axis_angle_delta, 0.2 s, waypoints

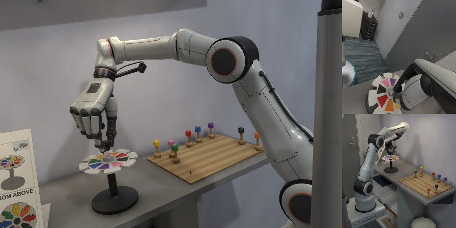R 514 306 190, 0 -1 -100, -59 81 -1, 9, tips 22 45 176, 23 86 178, 10 64 89, -14 61 80, -31 59 72. Base. Camera -257 548 469, 82 -51 -26, -55 -83 -10

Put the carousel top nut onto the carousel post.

position: 0.0 0.0 -0.3; rotation: -0.57 -0.09 -0.82 0.1; gripper: 0.0; thumb: 0.1 1.0 -0.3; index: 0.1 -0.9 -0.3; middle: 0.0 0.0 0.0; ring: 0.0 0.0 0.0; little: 0.1 0.0 0.0
base: 0.0 0.0 0.0
